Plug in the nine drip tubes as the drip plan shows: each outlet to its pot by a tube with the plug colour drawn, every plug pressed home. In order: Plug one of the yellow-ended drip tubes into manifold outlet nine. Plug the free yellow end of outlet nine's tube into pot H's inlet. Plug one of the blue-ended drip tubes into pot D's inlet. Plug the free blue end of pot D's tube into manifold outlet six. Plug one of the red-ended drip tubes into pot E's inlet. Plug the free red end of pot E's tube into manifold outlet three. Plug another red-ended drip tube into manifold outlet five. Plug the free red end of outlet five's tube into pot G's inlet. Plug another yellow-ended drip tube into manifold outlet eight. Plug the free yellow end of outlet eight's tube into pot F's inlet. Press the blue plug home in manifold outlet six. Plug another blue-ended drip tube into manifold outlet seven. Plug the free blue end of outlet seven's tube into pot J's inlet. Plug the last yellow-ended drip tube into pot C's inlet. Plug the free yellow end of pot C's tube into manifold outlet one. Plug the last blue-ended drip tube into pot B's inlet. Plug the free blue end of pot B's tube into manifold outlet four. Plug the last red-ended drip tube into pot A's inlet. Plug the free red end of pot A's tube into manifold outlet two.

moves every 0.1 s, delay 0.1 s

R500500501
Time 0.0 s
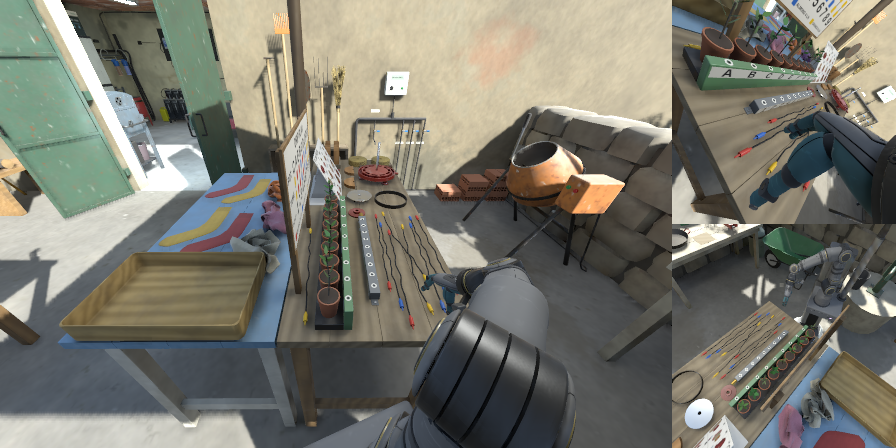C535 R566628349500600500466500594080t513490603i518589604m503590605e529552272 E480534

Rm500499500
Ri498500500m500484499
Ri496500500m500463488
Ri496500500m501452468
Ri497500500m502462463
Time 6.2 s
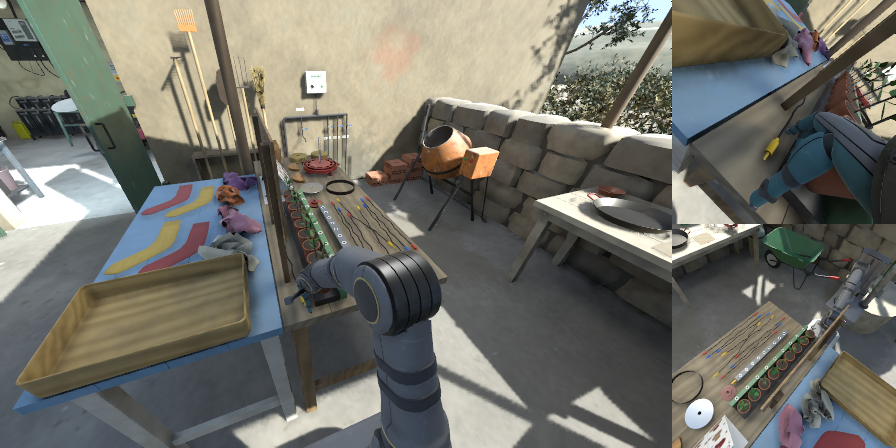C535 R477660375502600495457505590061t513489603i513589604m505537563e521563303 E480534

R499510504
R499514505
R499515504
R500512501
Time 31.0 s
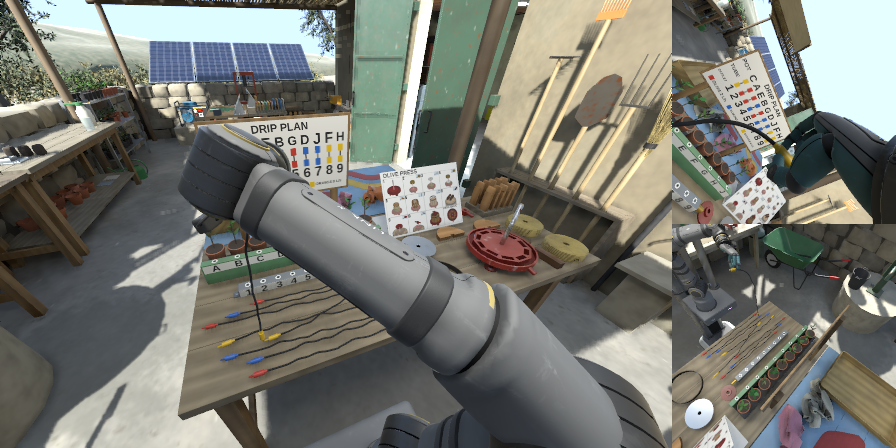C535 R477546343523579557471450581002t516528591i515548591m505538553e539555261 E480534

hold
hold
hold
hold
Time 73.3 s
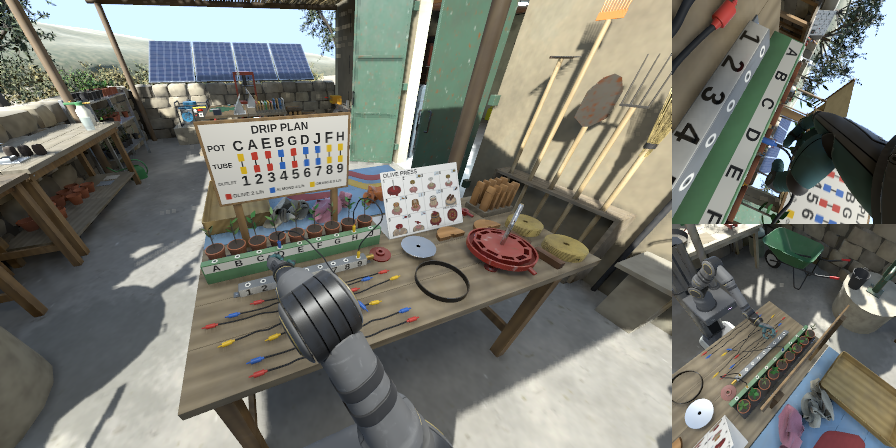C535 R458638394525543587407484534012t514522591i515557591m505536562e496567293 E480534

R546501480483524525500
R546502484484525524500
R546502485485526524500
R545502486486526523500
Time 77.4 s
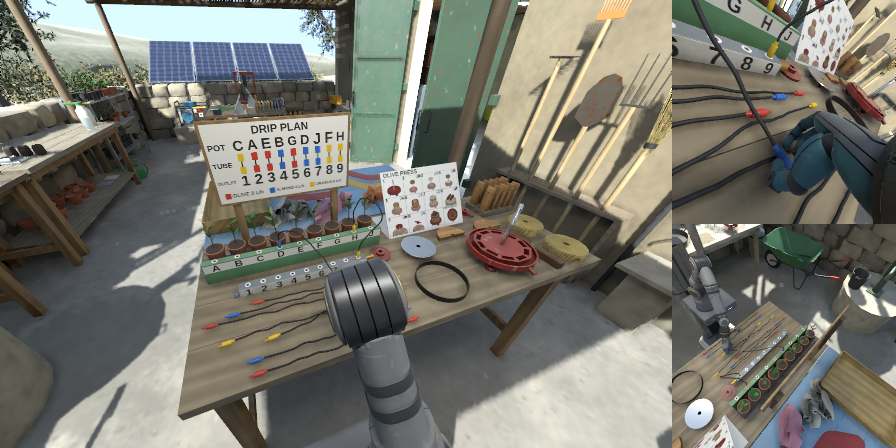C535 R519668372489599509565500576012t514522591i515557591m505537562e508562295 E480534

hold
R500500500
hold
hold
Rt501505500i500495500
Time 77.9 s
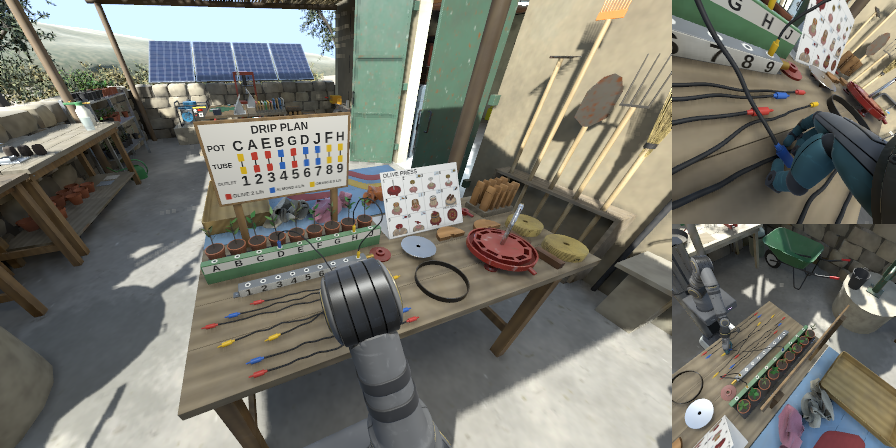C535 R519669372489599509565500576012t514522591i515557591m505537562e507563295 E480534

hold
R500501501
Ri500495500
Ri501495500
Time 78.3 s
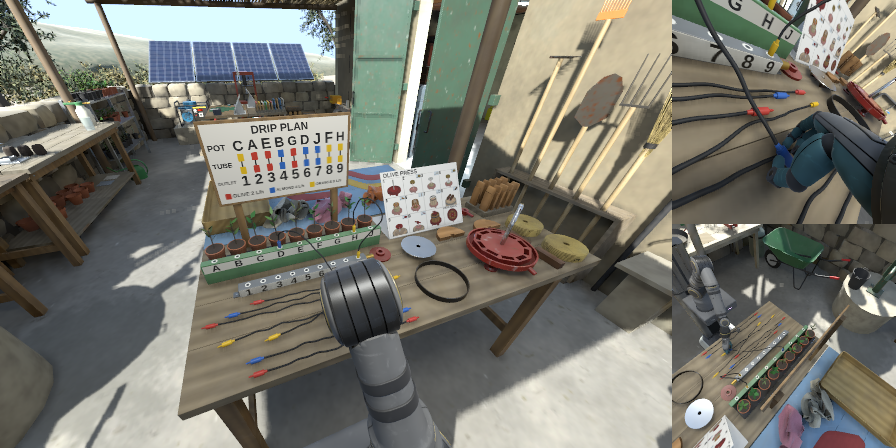C535 R519669372489599509565500576005t515527591i515552592m505537562e507563295 E480534

Rt500501500i501495500
Rt500500499i501498499
Rt501507495i502493495m500500498
Rt501514492i502488491m500500497
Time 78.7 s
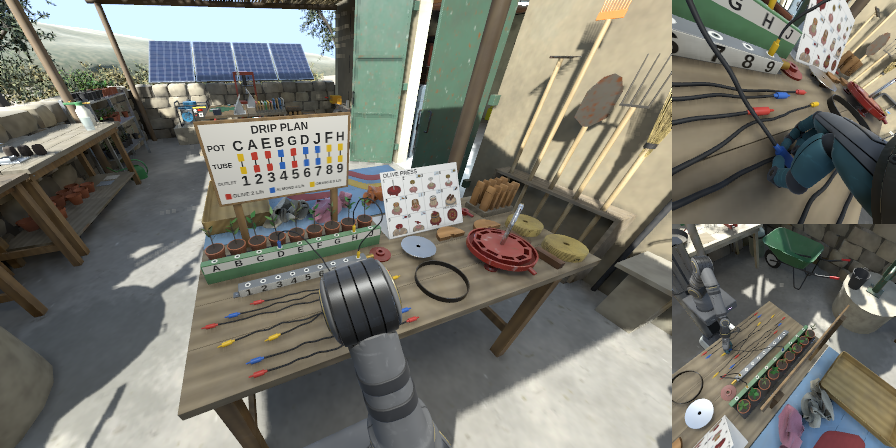C535 R519669372489599509565500576004t515526591i516549592m505537562e506563296 E480534

Rt502515491i502487491
R501497500501501501500t502515493i502486492m500500497
R501491500503502502500m500500497
R499482500506504504500
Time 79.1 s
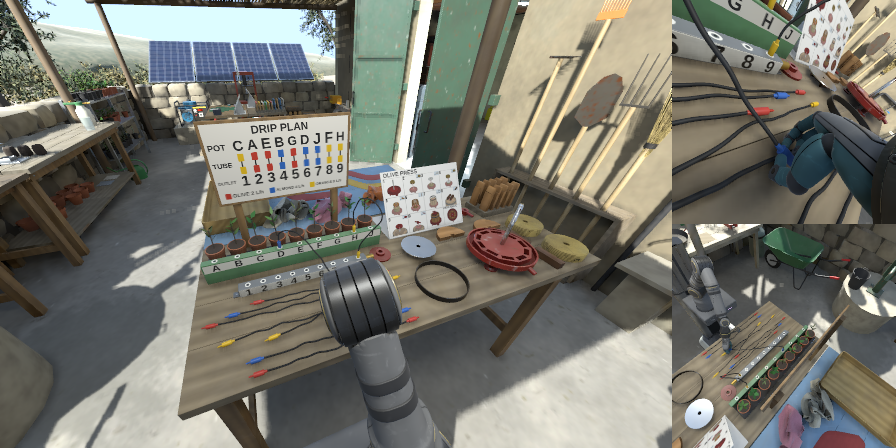C535 R519669372488599510565500576001t514529589i516548590m505537559e506563296 E480534

R497471501509506506500i503486492m500500497
R489462505514508507500
R478458512520509507500e504490474
R467459518525509507500m500500498e494495480
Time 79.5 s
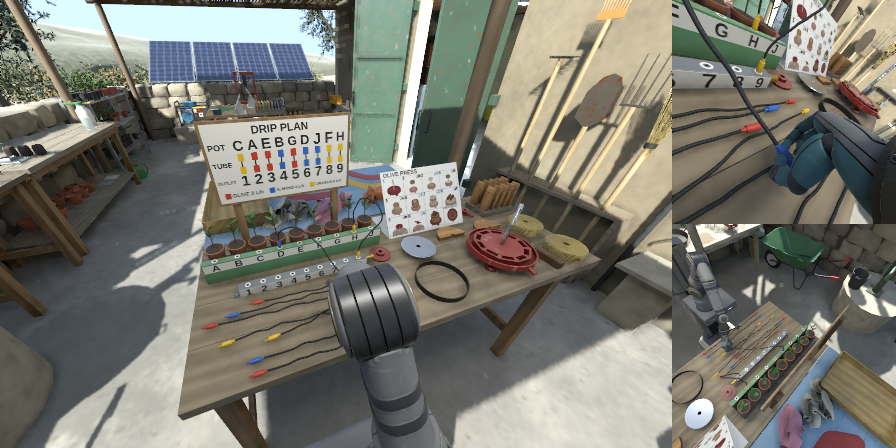C535 R517660373483596521570496571001t514529589i515548591m505537556e509560290 E480534

R458461524530507507500e486500488
R453466527533505509500
R451472529533503512500m500501498
R451480528532501516500
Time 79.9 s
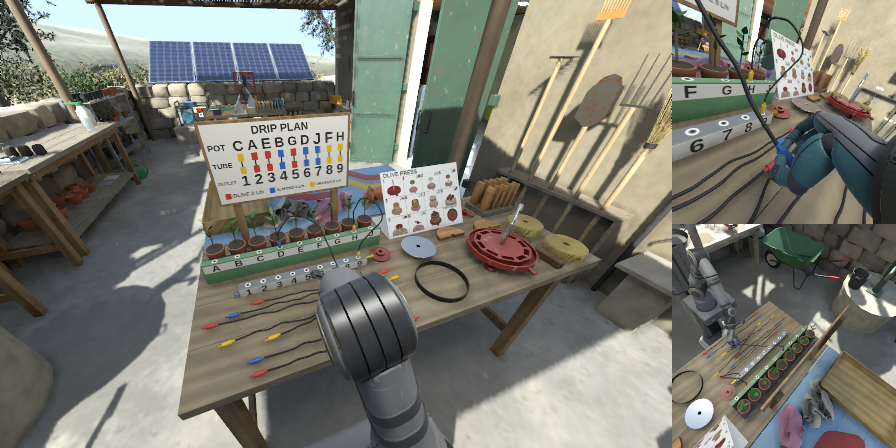C535 R505648381480584551576481562001t514529589i515548591m506537554e507559285 E480534

R453486528530500520500
R457492527528499524500
R461497527525498527500
R469503529521499527500
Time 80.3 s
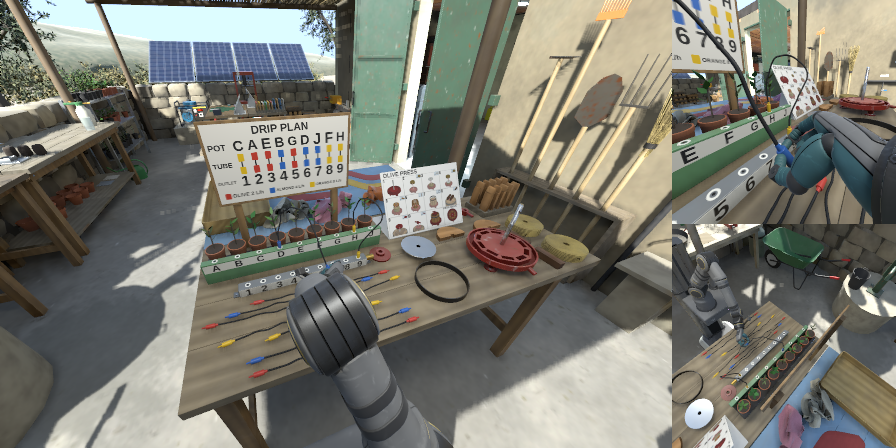C535 R491643390465558574581479555001t514529589i515548591m506538552e498564289 E480534

R479511534517500525500
R488519538513503522500
R495524541510504520500
R499524538508505516500
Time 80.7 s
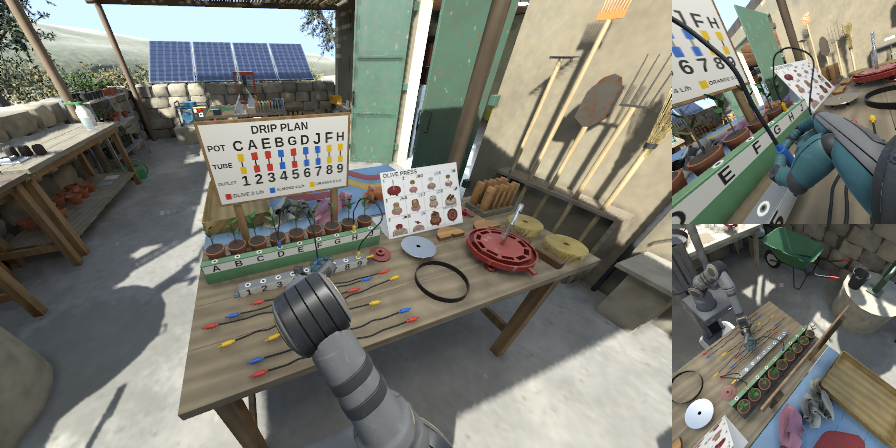C535 R483645401454533583585491551001t514529589i515548591m506538552e491573298 E480534

R502520531506505513500
R502514521
R502508511502502505500
hold
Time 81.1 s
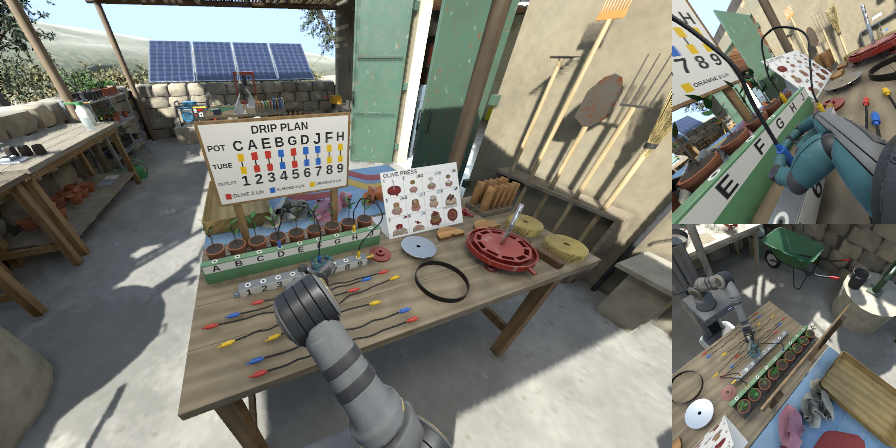C535 R483651410454522586588499547001t514529589i515548591m506538552e488583307 E480534

hold
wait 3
R502502501500500502500
R502504501500500505500
R502506501
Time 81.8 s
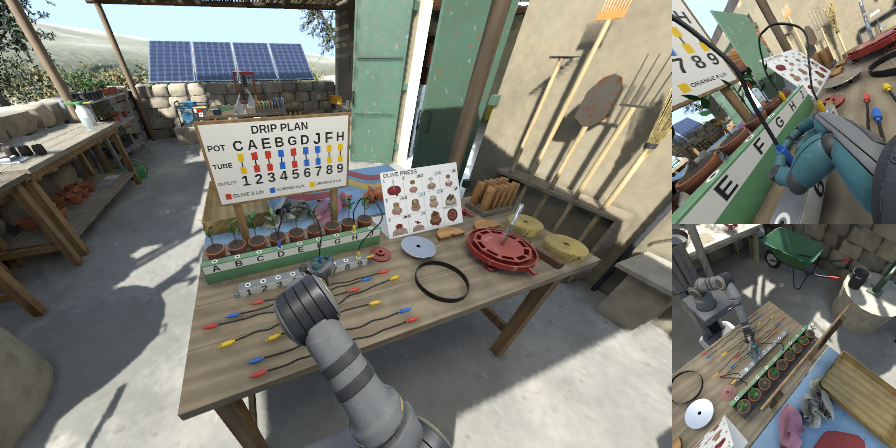C535 R483651411454520587588500547001t514529589i515548591m506538552e488585308 E480534

R501506501
R501507500
R501507500
R501507500
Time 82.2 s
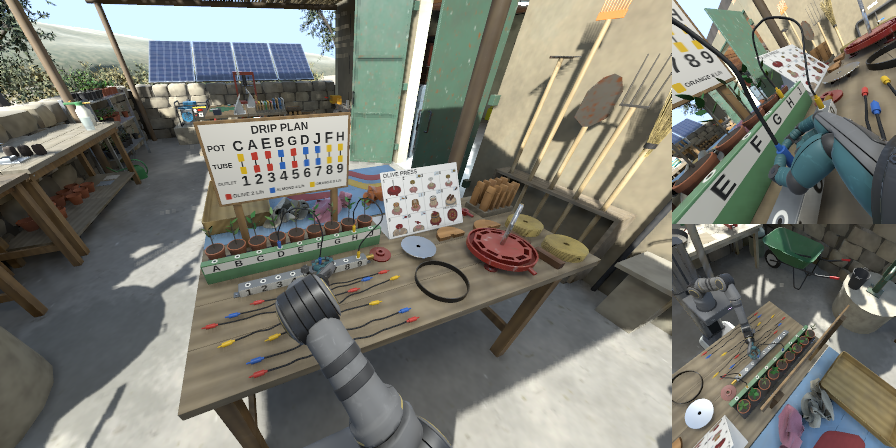C535 R483653411453518587588504547001t514529589i515548591m506538552e488586309 E480534

R501507500
hold
hold
Rt503514493i503486491
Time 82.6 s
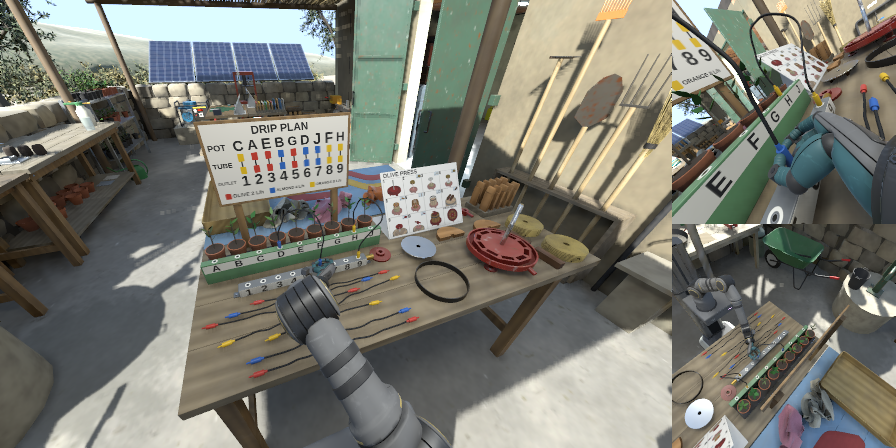C535 R483655411453518587588504547001t515529589i515548591m506538552e488587310 E480534

hold
hold
R500501500
R499503500
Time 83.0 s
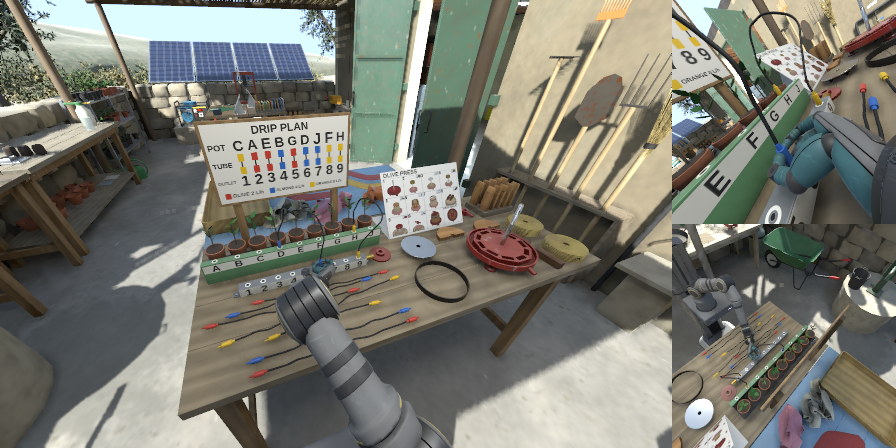C535 R483656411453518587588504547001t516529589i516548591m506538552e487587310 E480534

R499504500
R499506500
R499507500
R499508500
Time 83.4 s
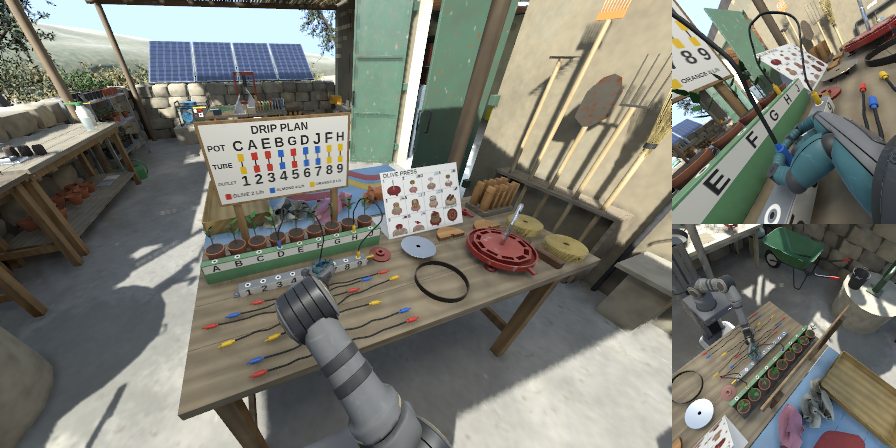C535 R483656411454518587588504547001t516529589i516548591m506538552e487588311 E480534

R499509500
R499510500
R499510500
R499510500
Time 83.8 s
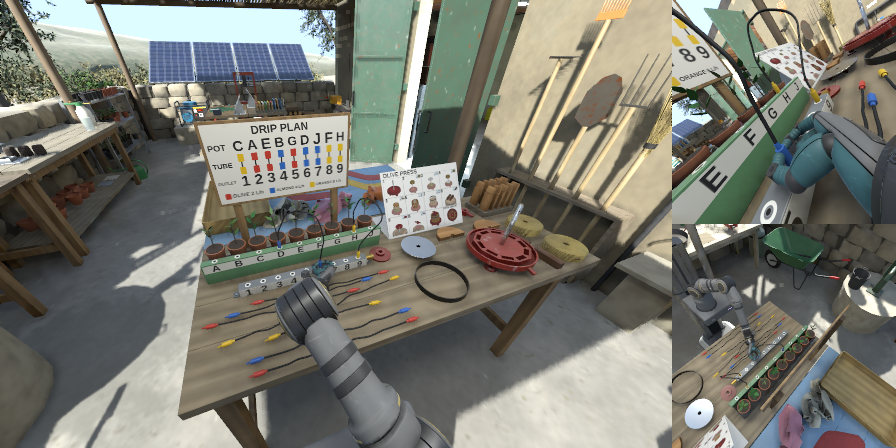C535 R483658412454518587588503547001t517529589i516548591m506538552e487589311 E480534

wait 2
R500509500
hold
Rt499514493
hold
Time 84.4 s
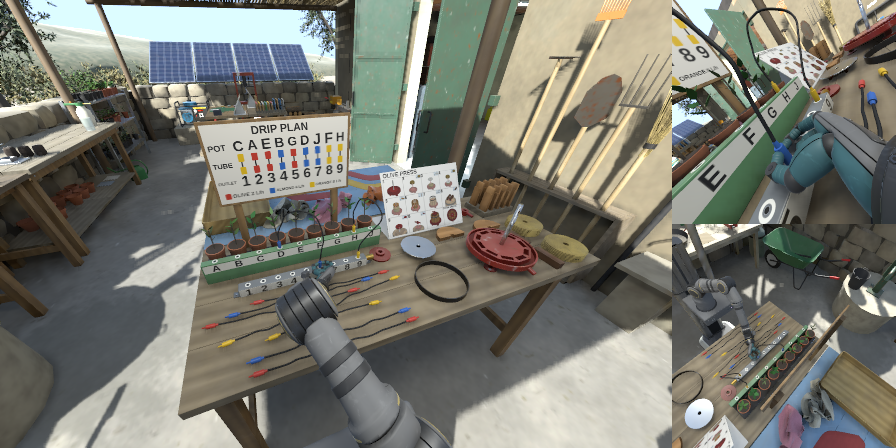C535 R483658412454518587588503547002t518528589i516548591m505538552e487590312 E480534

hold
R499507500t499508497i501492496
R499505500t501500500i500499500
R499504500t500499500i500501500
R500502500499500501500t499498500i500501500
R501501497t499498500i500502500
R503499492499500501500t499497500i500502499
R504492481497499500500t498494501i499507499m500499504e500483487
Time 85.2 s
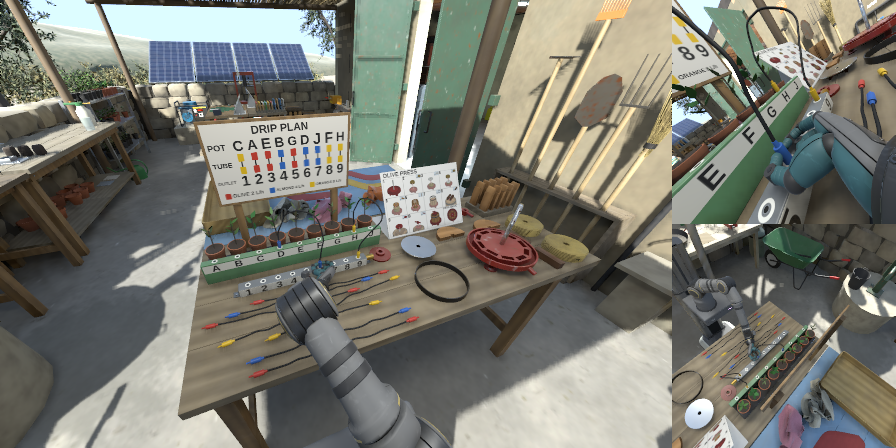C535 R483659411454519587588504547005t518526589i515550592m505538552e487589311 E480534

R503483470495498499500t497496501i499507500
R496471459490495498500t497499501i499505501m500499508
R486464453486492496500i500501501m500499507
R473465449483486494500m500500505
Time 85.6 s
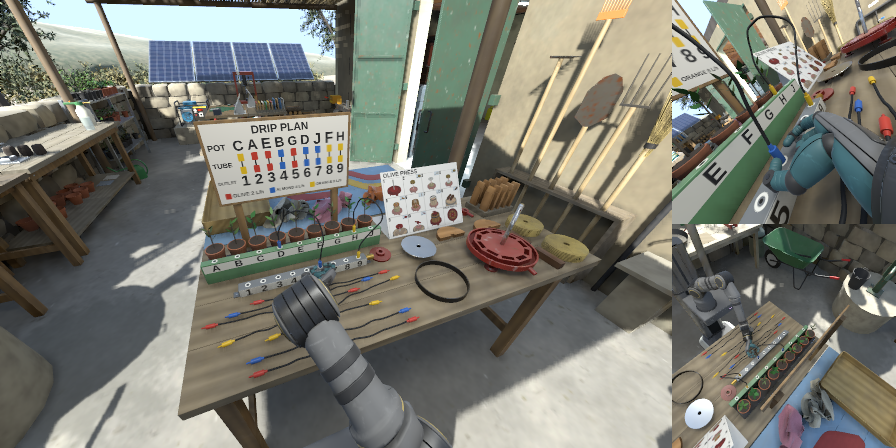C535 R484655403452523585587505548013t516521590i514557591m505537557e488582306 E480534

R460470448481481492500
R450477448481476491500
R443481449481472491500m500500501
R439485450482469489500
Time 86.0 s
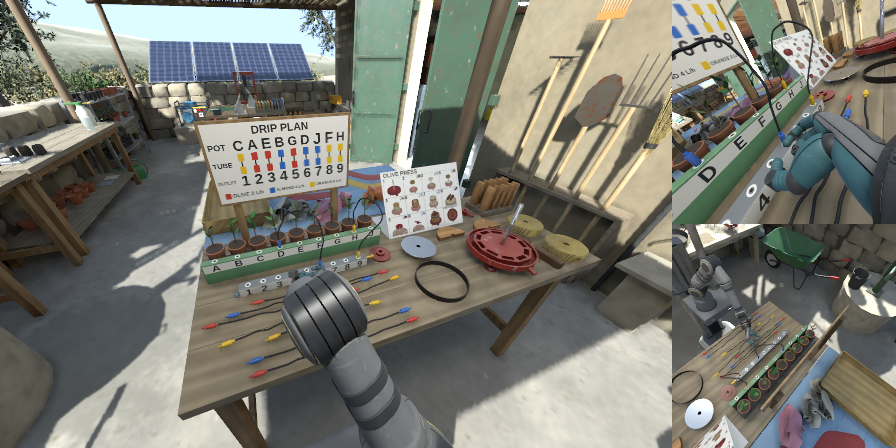C535 R473645387442542570579509561011t515523591i515556592m505537562e497565292 E480534

R438488453484467488500
R436493458487465484500
R436499465490464481500
R437508472493464477500
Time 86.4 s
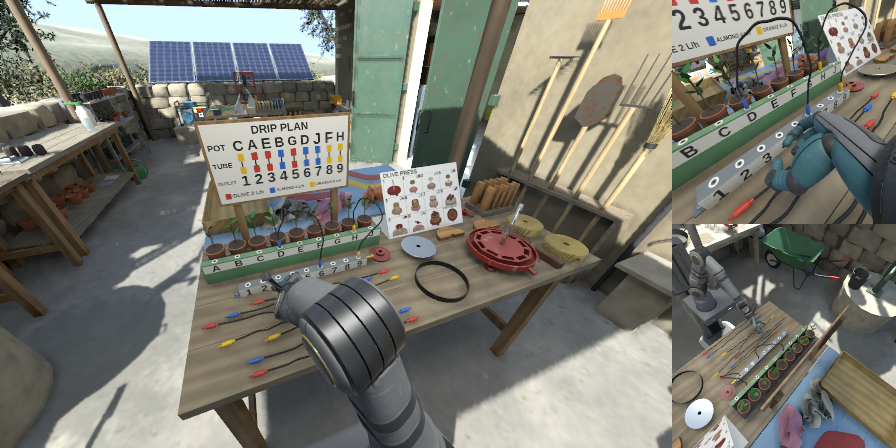C535 R454642372430560539557513581011t515523591i515556592m505536562e503559283 E480534

R437513478496464475500
R437514481500464474500
R438512482503464474500
R442514483505466474500
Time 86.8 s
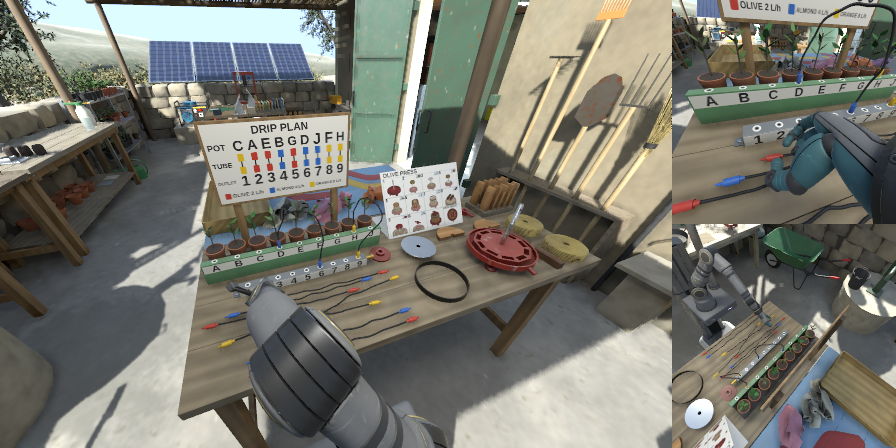C535 R435647363439579509525508596011t515523591i515556592m505536562e489566275 E480534

R448520485505468474500
R454527487505471476500
R461531489505475478500
R471529492504480482500
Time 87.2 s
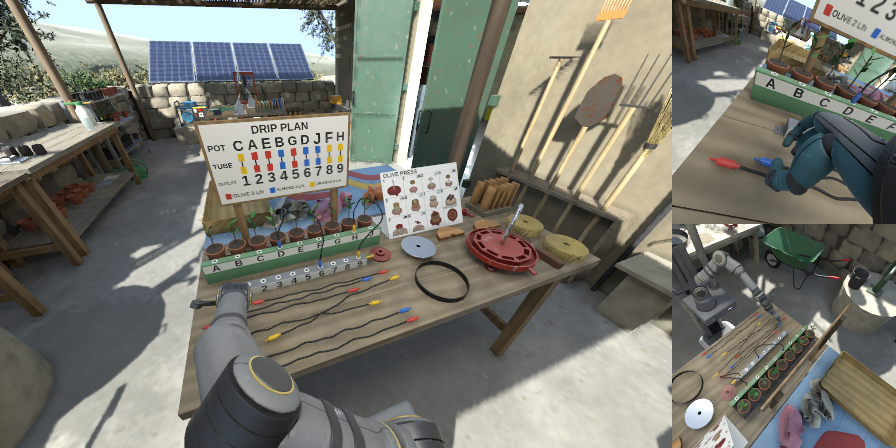C535 R418653357463593496491501600011t515523591i515556592m505536562e475578271 E480534

R479523494503486487500
hold
R495506499501496497500
R499502500
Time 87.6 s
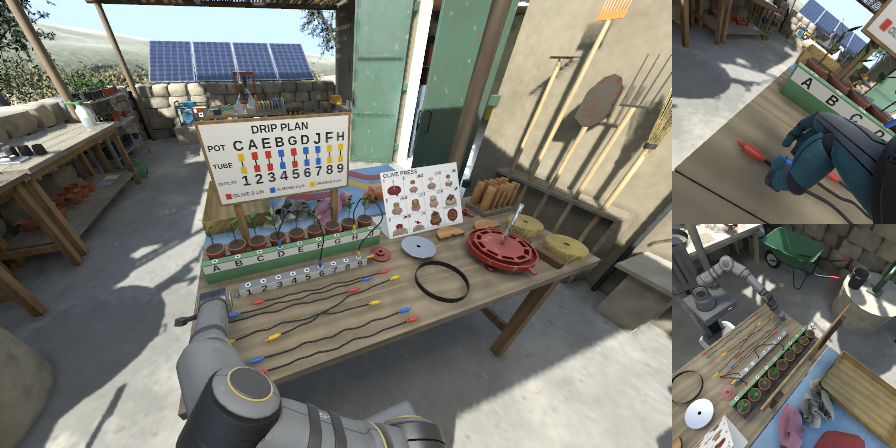C535 R411661355480598494473500596011t515523591i515556592m505536562e470586272 E480534

hold
hold
R495505499500499500500
R490511497500498501500
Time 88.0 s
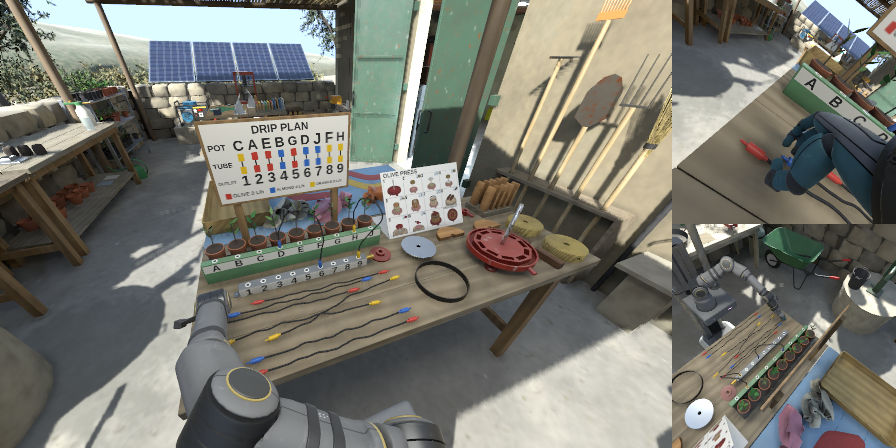C535 R410662355481598494472500596011t515523591i515556592m505536562e470587273 E480534

R487518496
R488521496499498501500
R492520498
R495517499
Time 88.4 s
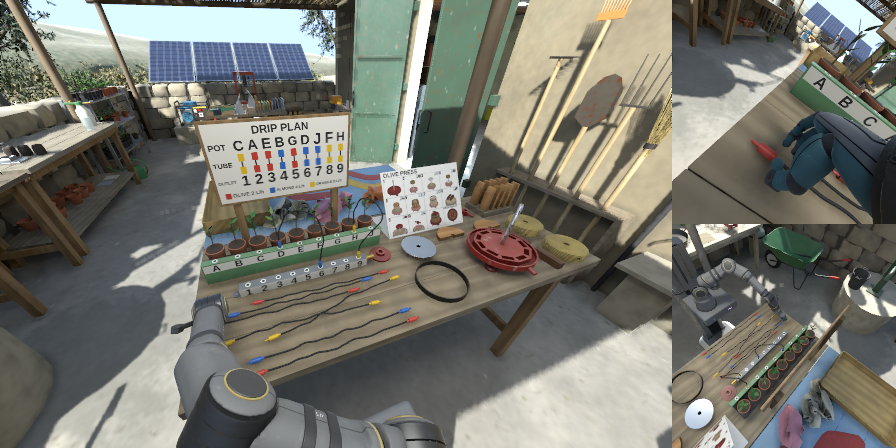C535 R407666354481598494470500595011t515523591i515556592m505536562e468590274 E480534

R497511500
hold
hold
hold
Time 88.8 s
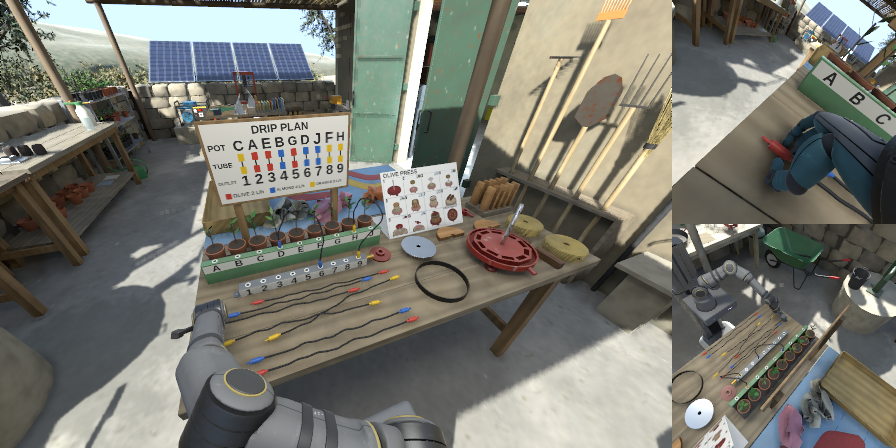C535 R405671353481598493469501595011t515523591i515556592m505536562e467592275 E480534

Rt500502500i500497500
Rt500505500i500495500
R501501500
Ri501495500
Ri501495500
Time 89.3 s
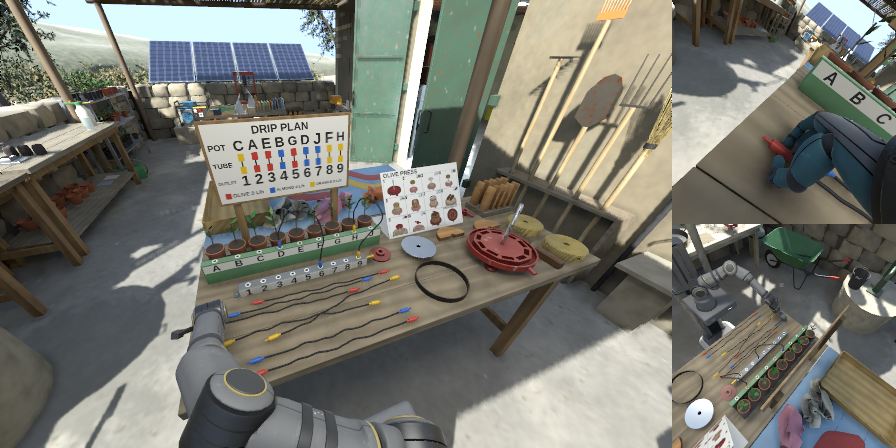C535 R405671353480598493469500595005t515527590i515552592m505536562e467592275 E480534

hold
Rt500500499i500498499
Rt500507496i501493495m500500498
Rt501513492i502487491m500500497
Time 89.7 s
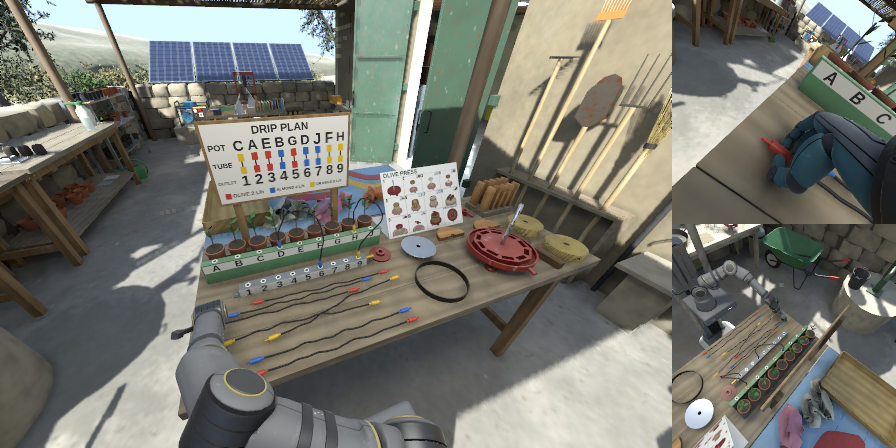C535 R405671353480598493469500595003t515527590i515549592m505536562e467592275 E480534

Rt502514493i503487492
R501498501501500500500t502515493i503486493m500500497
R501493501502499500500t502510496i501490495m500500497
R501487501503498500500t501506498i501494498
